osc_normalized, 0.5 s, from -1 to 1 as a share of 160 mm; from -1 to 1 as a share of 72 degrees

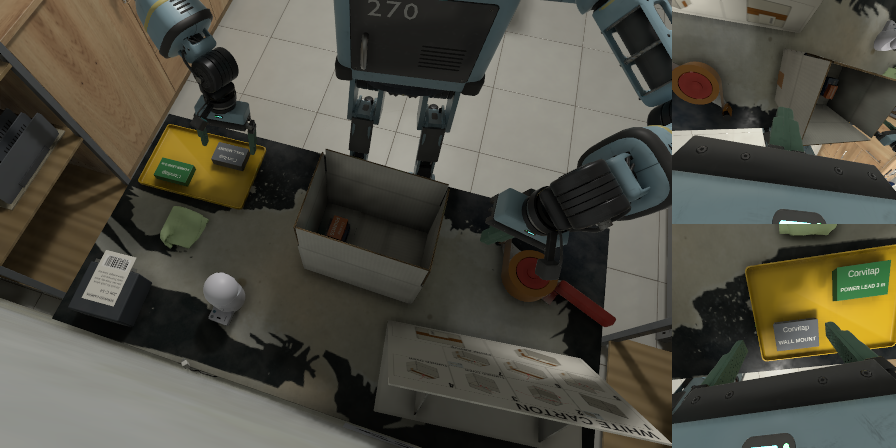R 235 -403 854, 22 -5 -97, -2 -100 5, 110. L 458 172 1038, -5 -31 -95, -15 -94 32, 0. Base. Camera 768 -28 1727, -39 -9 -92, -17 98 -2

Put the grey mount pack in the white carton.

[-0.055, -0.079, -0.058, 0.026, -0.020, -0.056, -0.99, 0.000, 0.000, 0.000, 0.000, 0.000, 0.000, 0.99, 0.000, 0.000, 0.000]
